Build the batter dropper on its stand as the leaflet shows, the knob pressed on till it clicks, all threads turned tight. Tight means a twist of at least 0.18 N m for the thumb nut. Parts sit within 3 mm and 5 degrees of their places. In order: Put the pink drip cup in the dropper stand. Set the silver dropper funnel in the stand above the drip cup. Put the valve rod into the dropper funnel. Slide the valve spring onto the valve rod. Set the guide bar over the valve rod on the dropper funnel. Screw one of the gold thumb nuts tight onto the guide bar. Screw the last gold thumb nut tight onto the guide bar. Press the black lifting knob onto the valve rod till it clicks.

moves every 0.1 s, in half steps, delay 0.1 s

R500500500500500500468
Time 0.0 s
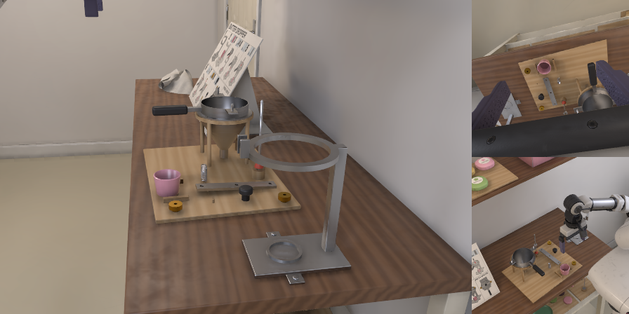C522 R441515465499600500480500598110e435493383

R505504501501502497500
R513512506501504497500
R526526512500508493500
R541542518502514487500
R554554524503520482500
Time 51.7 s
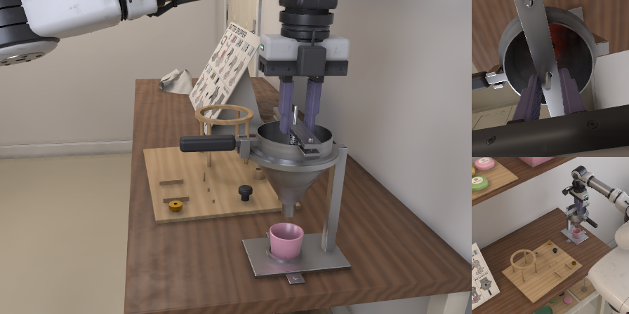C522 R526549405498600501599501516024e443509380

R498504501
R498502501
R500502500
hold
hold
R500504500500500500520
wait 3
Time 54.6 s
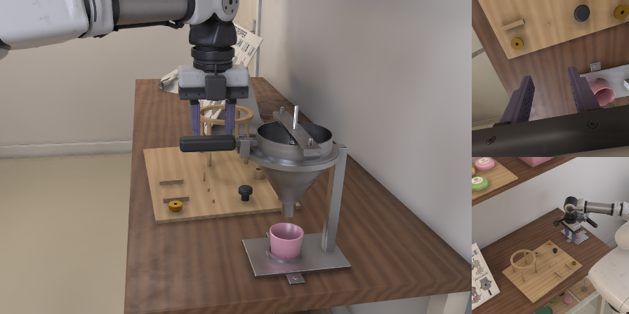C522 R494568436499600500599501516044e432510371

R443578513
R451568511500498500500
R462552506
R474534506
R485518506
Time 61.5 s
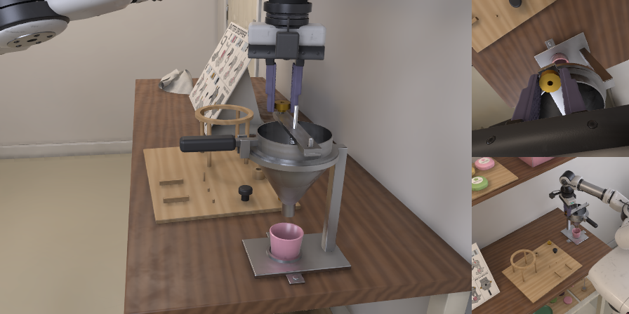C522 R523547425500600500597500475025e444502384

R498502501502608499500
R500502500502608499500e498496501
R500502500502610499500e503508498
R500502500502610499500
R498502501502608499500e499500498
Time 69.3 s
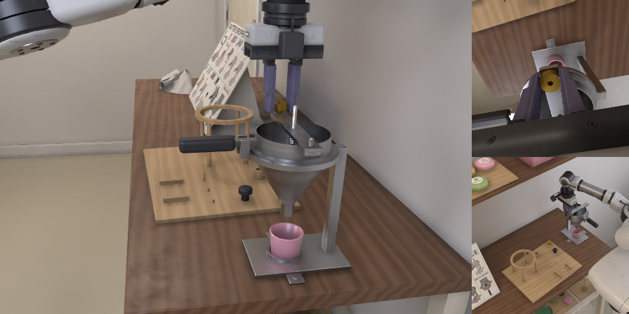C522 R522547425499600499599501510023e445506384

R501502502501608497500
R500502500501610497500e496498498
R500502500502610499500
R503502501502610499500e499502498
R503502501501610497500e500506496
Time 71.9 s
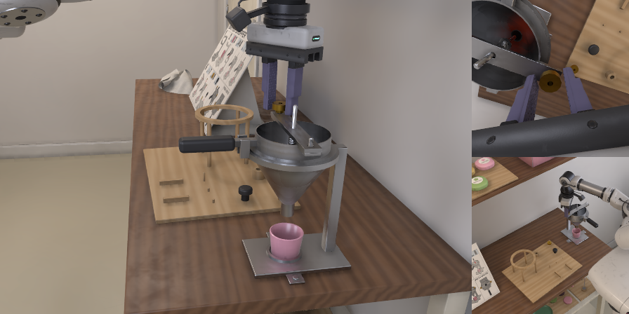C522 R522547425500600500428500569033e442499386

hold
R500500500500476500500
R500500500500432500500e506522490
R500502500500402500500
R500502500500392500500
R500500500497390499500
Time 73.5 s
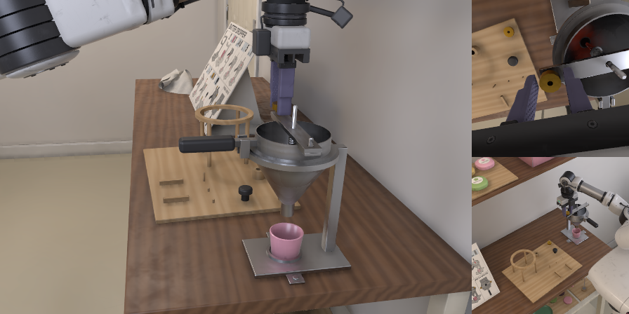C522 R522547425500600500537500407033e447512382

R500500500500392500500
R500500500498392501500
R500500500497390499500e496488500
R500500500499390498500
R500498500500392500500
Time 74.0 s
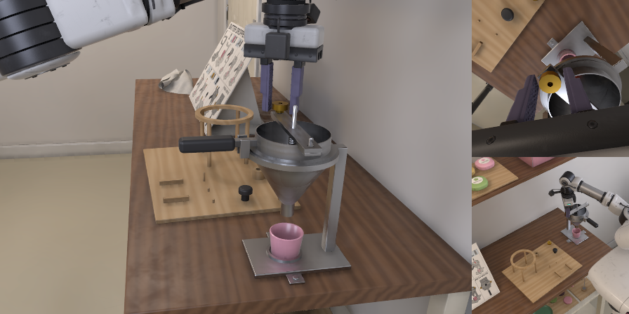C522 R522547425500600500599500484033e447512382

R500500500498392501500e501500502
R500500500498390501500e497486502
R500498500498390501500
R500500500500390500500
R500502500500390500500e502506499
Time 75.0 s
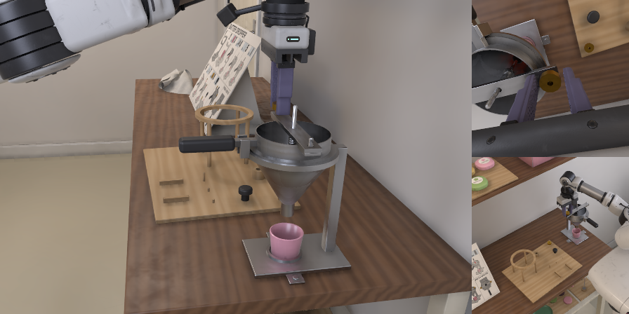C522 R522547425500600500479500598033e447514382

hold
R500500500500500500500
hold
R500500500500500500467
R500500500
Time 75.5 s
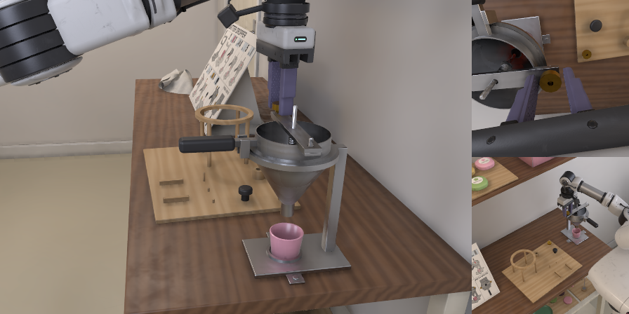C522 R522547425500600500470500595033e448514382

hold
hold
hold
hold
R500500500500524500500
R500500500502568499500
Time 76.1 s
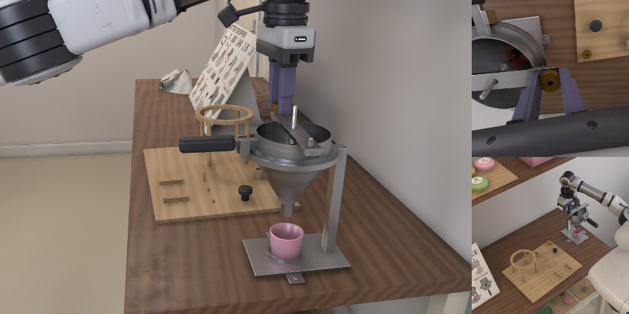C522 R522547425500600500472500596025e448514382

R500500500502600499500
R500500500502608499500e492476502
R500500500502608499500
R500500500502610499500
R500500500503610501500
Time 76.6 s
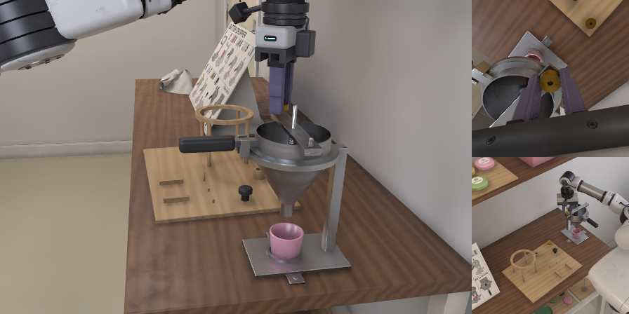C522 R522547425500600499560500580025e445509383

R500500500503608501500
R500500500502608499500
R500500500502610499500
R500500500502610499500
R500500500502610499500
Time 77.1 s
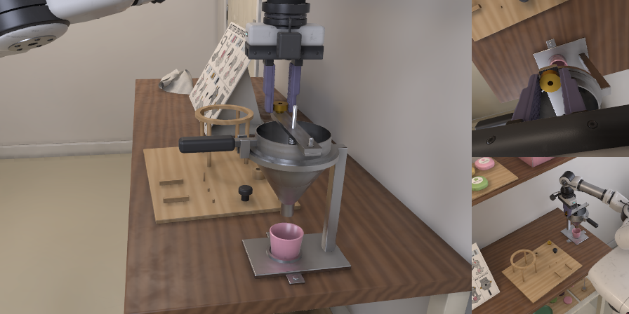C522 R522547425499600500600501500025e444505384

R500500500499610498500e497496499
R500500500500608500500
R500500500502608499500e501504497
R500500500502610499500e501504497
R500500500500610500500
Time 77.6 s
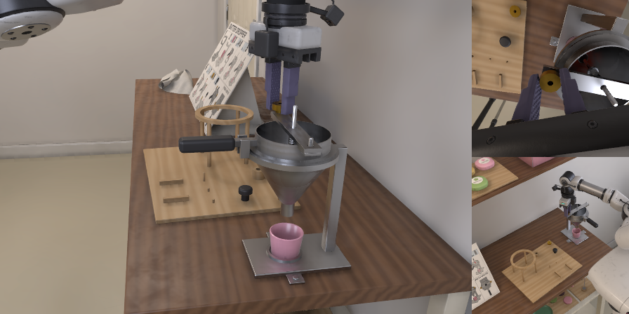C522 R522547425500600500551500414025e443503384

R500500500500610500500e503502501
R500500500502608499500
R500500500502608499500e500500500
R500500500502610499500e502506499
R500500500503610501500
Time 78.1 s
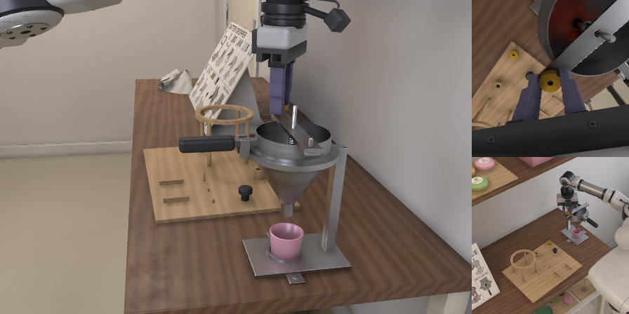C522 R522547425500600500444500417025e443503384

R500500500503610501500e502502499
R500500500502610499500e501504497
R500500500502608499500
R500500500502608499500e502504499
R500500500502610499500
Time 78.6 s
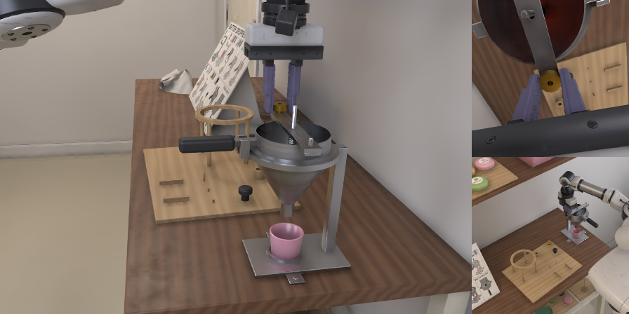C522 R522547425500600500400500506025e443503384

R502500499502610499500
R500500500500584500500e496486505
R500500500500540500500
R500500500500510500500
hold
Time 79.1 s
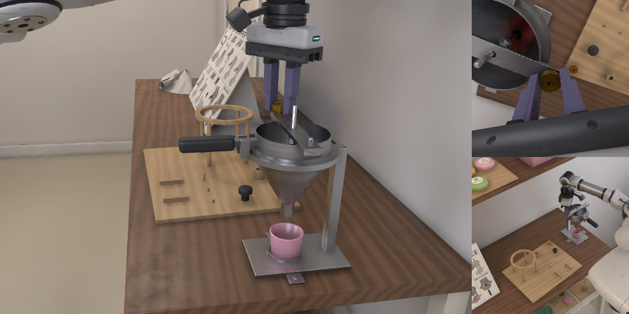C522 R522547425500600500427500568025e443501385

hold
R500500500500500500510
R500500500500500500509
hold
hold
hold
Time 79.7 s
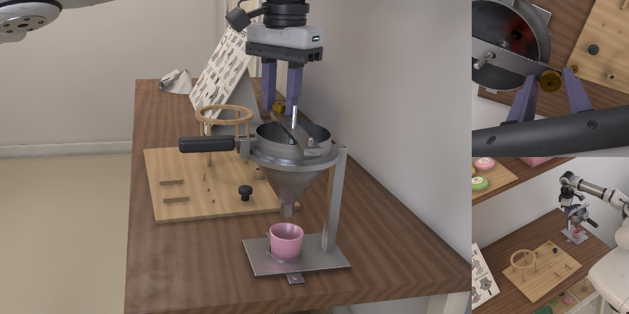C522 R522547425500600500427500569034e443501385

hold
R500500500500476500500
R500500500500432500500
R500500500498402501500
R500500500498392501500
R500500500499390498500
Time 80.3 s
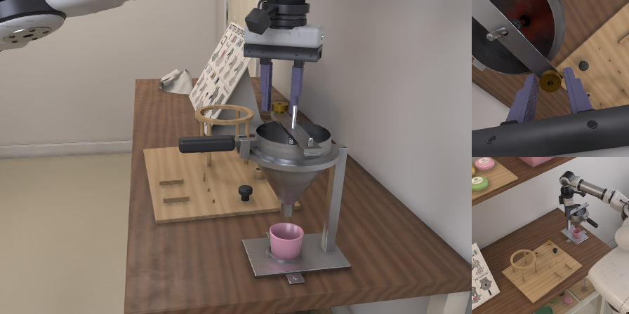C522 R522547425499600500401499511034e444504384

R500500500500390500500
R500500500498390501500
R501500502500390500500
R500500500499392498500
R500500500499392498500
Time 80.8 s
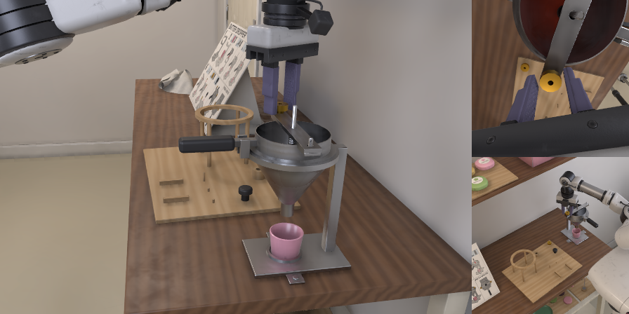C522 R522547425500600500440500420034e446510382

R500500500497390499500
R500500500498390501500e512526500
R500500500498390501500e503504501
R500502500498392501500
R500498500499392498500
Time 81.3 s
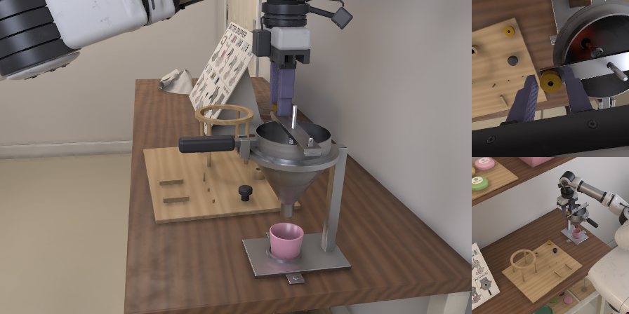C522 R522547425500600500528500404034e447513382

R500500500500390500500e502506499
R502500499498390501500e494486501
R500500500498390501500
R498498501498390501500
R500500500500392500500
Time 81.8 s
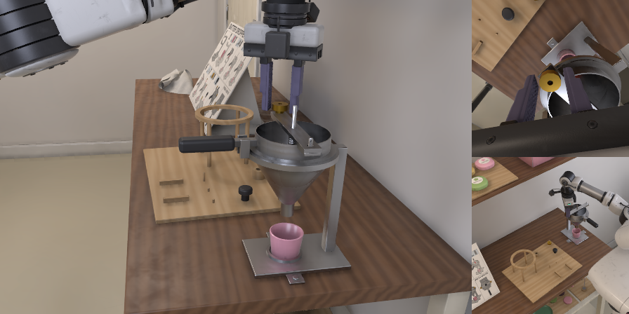C522 R522547425500600500597500475034e447512382

R502500499500392500500e496490500
R500500500498390501500
R498498501497390499500
R500502500500390500500e499502498
R502502499500390500500e496488500
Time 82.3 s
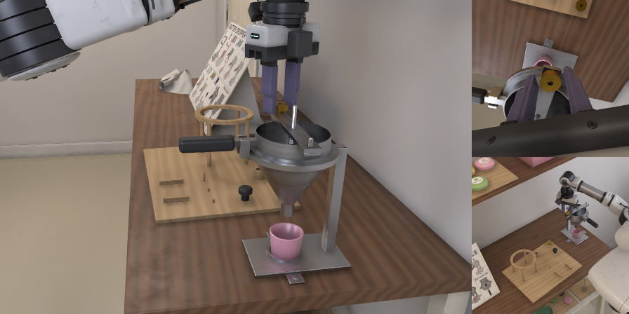C522 R522547425500600500571500570034e447513382

R500498500498392501500
R500498500498392501500
R500502500500390500500
R500502500500414500500
R500500500499460498500
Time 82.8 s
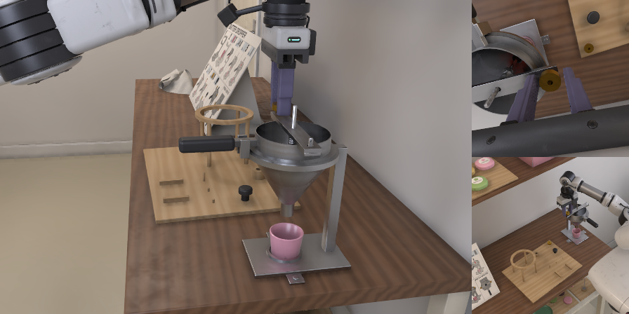C522 R522547425500600500473500596034e448515382

R500498500500490500500
hold
R500500500
R500500500500500500467
hold
R500500500
hold
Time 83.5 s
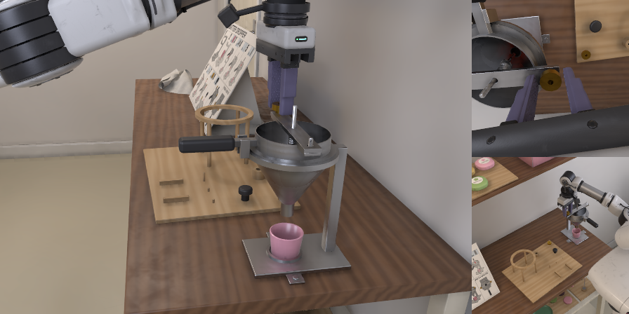C522 R522547425500600500468500595034e448515382

hold
hold
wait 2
R500500500500526500500
R500502500500570500500
R500502500500598500500
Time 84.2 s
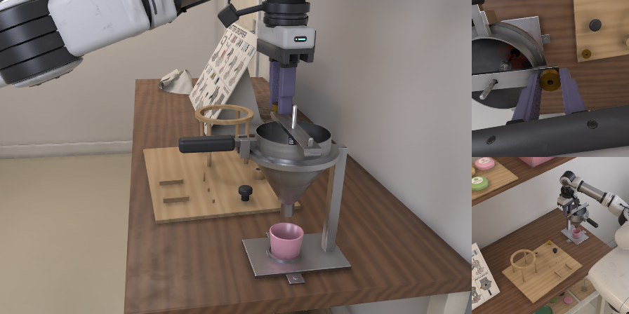C522 R522547425500600500476500597025e448515382

R500502500500608500500
R500502500500610500500
R500502500502610499500
R500502500502608499500
R499502503502608499500e489476502
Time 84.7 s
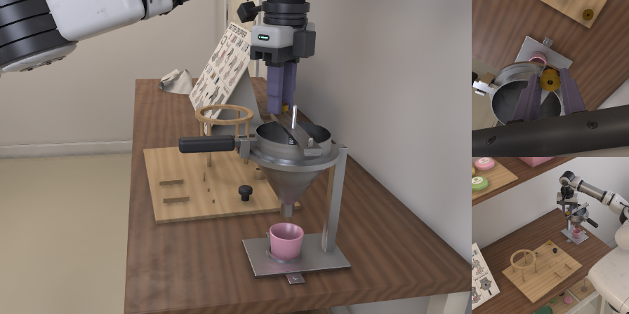C522 R522547425500600500568500574025e446510383

R499502503502610499500
R501502502502610499500
R500502500502610499500
R500502500502610499500
R500502500502610499500e494486501
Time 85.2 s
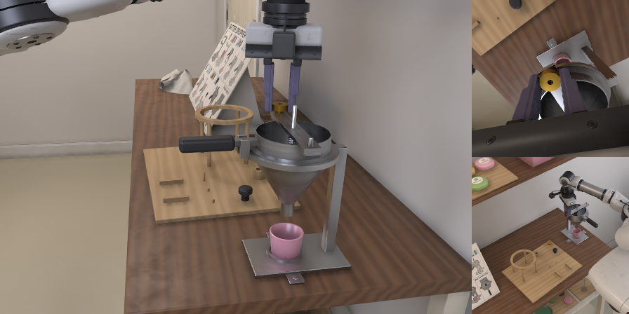C522 R522547425500600500595500470025e444503384

R500502500502610499500e499500498
R502502499502608499500
R502502499500608500500e500502500
R502502499500610500500e502504499
R502502499502610499500
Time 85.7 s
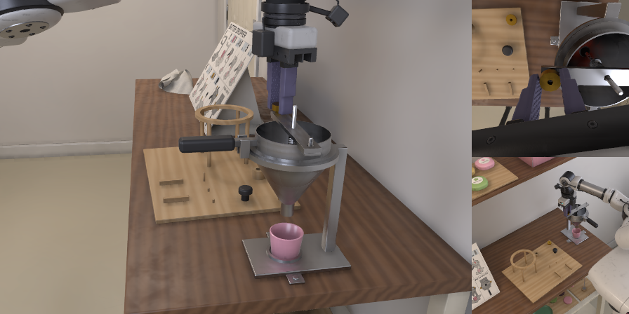C522 R522547425500600500523500403025e443502384

R500502500502610499500e502504499
R500502500502610499500
R502502499502610499500e503508498
R502502499502610499500e503508498
R502502499502610499500
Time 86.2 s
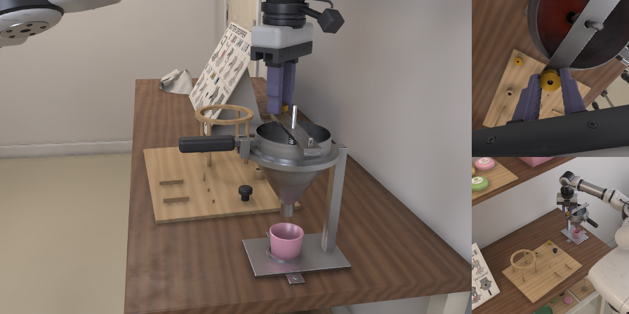C522 R522547425500600500436500424025e443503384

R500502500502610499500e499500498
R500502500502610499500e501504497
R500502500502608499500
R500502500502608499500
R500502500502610499500e491480505
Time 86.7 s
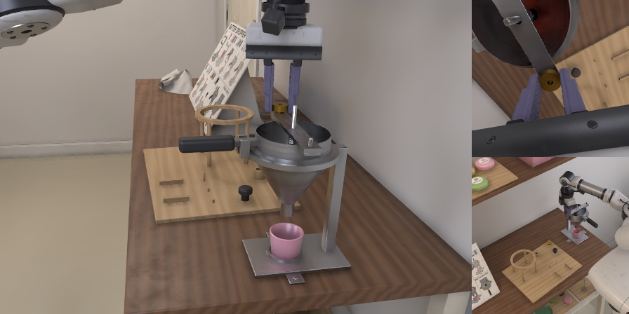C522 R522547425500600500401500516025e443501384

R500502500500586500500e499494503
R500502500500542500500
hold
hold
R500502500500498500510
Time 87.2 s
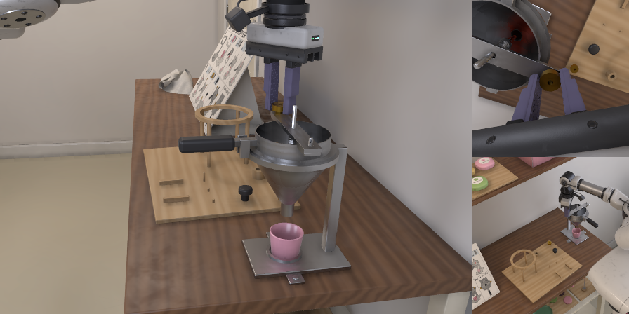C522 R522547425500600500428500569025e442499385

R500502500500498500509
hold
hold
hold
hold
R500498500500492500500
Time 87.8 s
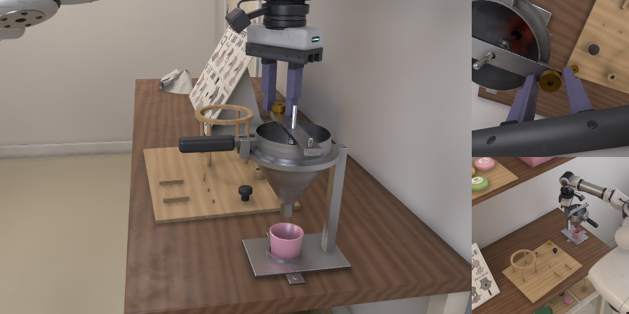C522 R522547425500600500427500569034e442499385

R500498500500454500500
R500500500500414500500
R500500500498394501500
R500500500498390501500
R500500500500390500500
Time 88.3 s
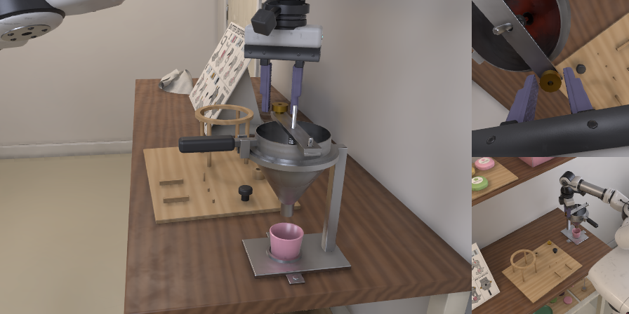C522 R522547425500600500400500501034e444504384

R500500500500392500500
R500498500497392499500
R500500500497390499500
R500500500500390500500e509526495
R500500500500390500500
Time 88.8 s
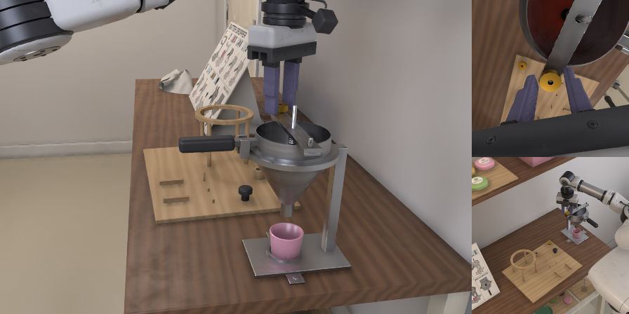C522 R522547425500600500448500414034e446510382

R502500499497390499500
R500500500497392499500
R500500500498392501500e500504500
R500500500498390501500e498494501
R500500500500390500500
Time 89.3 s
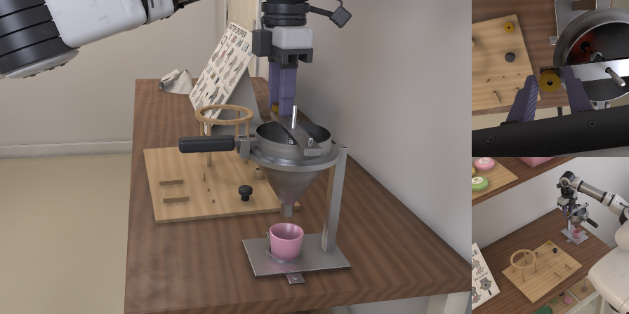C522 R522547425500600500537500407034e447512382

R500500500500390500500
R500502500498390501500e501500502
R500500500498392501500e497488502
R500498500498392501500
R500500500500390500500
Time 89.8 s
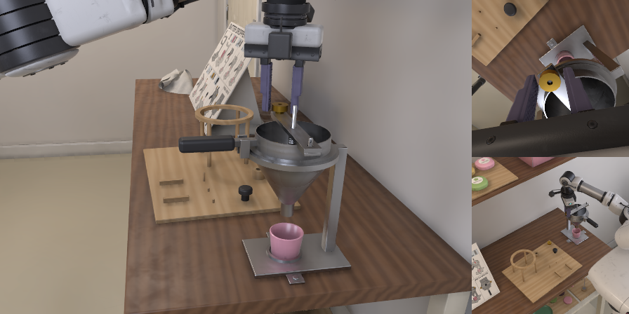C522 R522547425500600500600500495034e447512382

R500502500500390500500e497496499
R500500500497390499500
R498498501497390499500
R501500502500392500500
R502500499498392501500e497490502
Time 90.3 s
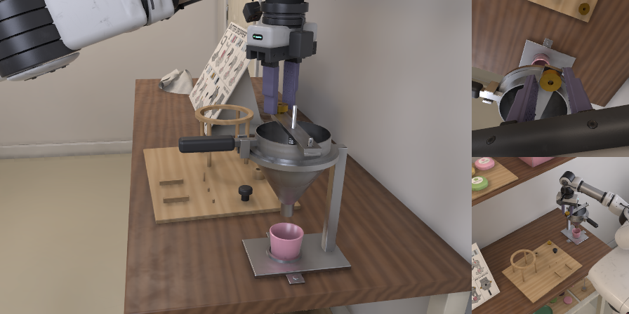C522 R522547425500600500555500583034e447514382

R500500500498390501500e495482503
R498498501498390501500
R500500500500398500500
R502502499500436500500
hold
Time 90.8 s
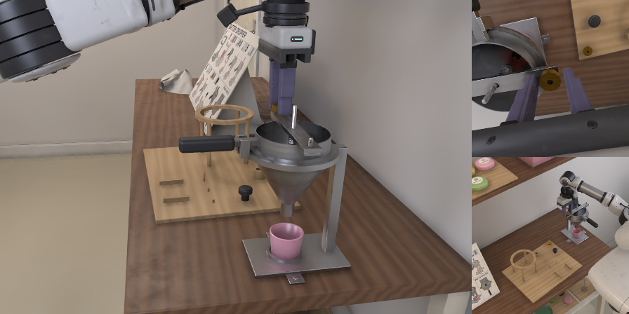C522 R522547425500600500472500596034e447513382

hold
hold
R500500500500500500467
hold
hold
hold
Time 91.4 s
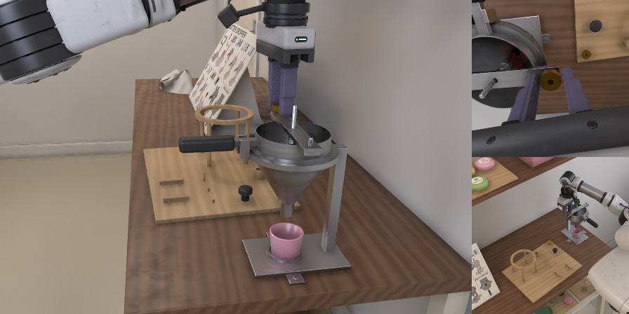C522 R522547425500600500469500595024e447514382

R500500500500508500500
R500500500500546500500
R500500500500588500500
R500500500500606500500
R500500500502610499500
